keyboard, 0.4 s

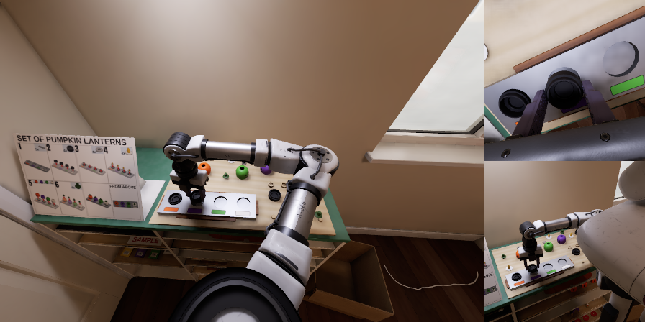R -170 502 357, 1 100 1, 97 -1 -25, 49. Base. Camera 1448, 0 68 73, 100 0 0

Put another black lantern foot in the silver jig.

> f7 x10
